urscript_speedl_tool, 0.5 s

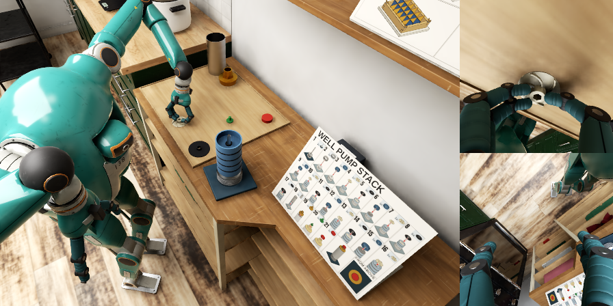R -277 595 283, 0 100 -1, 10 1 99, 126, tips 0 -75 146, 12 74 147, -12 74 147. L -229 912 992, -18 97 -18, 88 8 -47, 17, tips 0 20 130, 12 -16 130, -12 -13 131. Base. Camera 1730, 0 75 66, 100 1 0

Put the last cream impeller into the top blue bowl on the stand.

speedl(in_tool([0.000, 0.000, 0.000, 0.00, 0.00, 0.00]), a=5) # right
rq_move(0) # right
set_thumb([0.000, 0.000, 0.000]) # right
set_index([0.000, 0.000, 0.000]) # right
set_middle([0.000, 0.000, 0.000]) # right
speedl(in_tool([-0.006, -0.002, -0.022, 0.00, 0.00, 0.00]), a=5) # left
rq_move(254) # left
set_thumb([0.000, -0.007, -0.004]) # left
set_index([0.000, 0.003, -0.002]) # left
set_middle([0.000, 0.001, -0.002]) # left
set_base([0.000, 0.000, 0.000])
